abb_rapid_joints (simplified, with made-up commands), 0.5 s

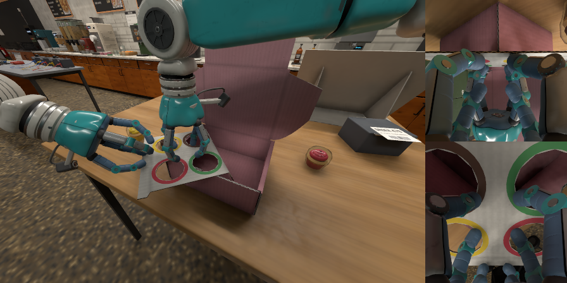R joints 81 3 -78 67 80 -81 -79, 412 91 950, 0 2 -100, -93 37 1, 48, tips 0 -29 122, 31 0 123, 0 32 123, -33 0 123. L joints 46 74 -76 125 -108 15 125, 379 170 964, 31 -73 -61, 50 67 -56, 35, tips 0 24 123, 24 0 123, 0 -24 123, -24 0 123. Torso joints 542. Base. Head 5 36. Camera 162 6 1153, 81 7 -58, 9 -100 0
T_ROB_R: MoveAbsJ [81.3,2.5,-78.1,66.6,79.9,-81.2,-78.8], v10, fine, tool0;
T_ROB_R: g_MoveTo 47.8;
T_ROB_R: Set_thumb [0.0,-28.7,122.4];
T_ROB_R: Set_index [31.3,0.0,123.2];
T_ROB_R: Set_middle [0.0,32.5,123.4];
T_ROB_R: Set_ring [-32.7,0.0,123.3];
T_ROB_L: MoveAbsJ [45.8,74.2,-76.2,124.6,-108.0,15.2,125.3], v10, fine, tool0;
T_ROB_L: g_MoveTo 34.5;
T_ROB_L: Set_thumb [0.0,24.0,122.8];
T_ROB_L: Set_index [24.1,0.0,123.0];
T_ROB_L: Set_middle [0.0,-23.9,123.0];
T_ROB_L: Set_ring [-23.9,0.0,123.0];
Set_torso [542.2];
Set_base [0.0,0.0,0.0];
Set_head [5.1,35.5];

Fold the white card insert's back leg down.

T_ROB_R: MoveAbsJ [81.5,1.9,-80.0,65.3,80.3,-80.3,-78.9], v20, fine, tool0;
T_ROB_R: g_MoveTo 32.3;
T_ROB_R: Set_thumb [0.0,-6.5,112.1];
T_ROB_R: Set_index [-2.1,0.0,106.3];
T_ROB_R: Set_middle [0.0,-3.3,105.7];
T_ROB_R: Set_ring [2.8,0.0,106.3];
T_ROB_L: MoveAbsJ [55.6,70.6,-96.8,117.8,-108.2,-7.0,123.9], v200, fine, tool0;
T_ROB_L: g_MoveTo 36.4;
T_ROB_L: Set_thumb [0.0,26.0,124.0];
T_ROB_L: Set_index [24.5,0.0,123.3];
T_ROB_L: Set_middle [0.0,-24.0,123.2];
T_ROB_L: Set_ring [-24.0,0.0,123.2];
